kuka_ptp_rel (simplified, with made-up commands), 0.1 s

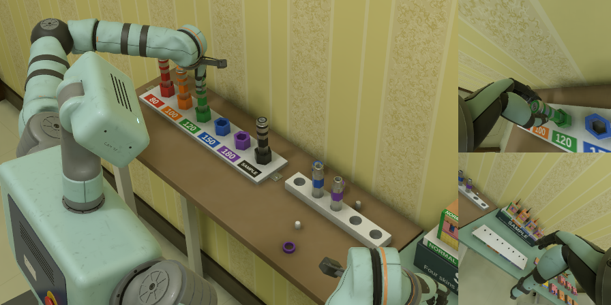R joints 129 134 -83 118 139 -107 47, 317 -471 329, 0 0 -100, 100 0 0, 81, tips 13 -10 103, 18 89 104, 3 90 105. L joints 76 86 -66 109 93 -107 131, 519 410 123, 0 0 -100, -58 -81 0, 22, tips 13 -21 105, 20 -56 106, 6 -55 106. Torso joints 224. Base. Camera -212 -875 1237, 39 63 -67, 82 -57 -5

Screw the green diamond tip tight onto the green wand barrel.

L: PTP_REL {A1 -1.89, A2 1.77, A3 1.51, A4 0.84, A5 -2.35, A6 5.97, A7 -7.96}
L: GRIP(5.8)
L: SET_thumb({thumb_x 0.5, thumb_y -6.1, thumb_z -2.3})
L: SET_index({index_x -0.4, index_y 1.4, index_z -1.3})
L: SET_middle({middle_x 0.0, middle_y 0.5, middle_z -1.4})
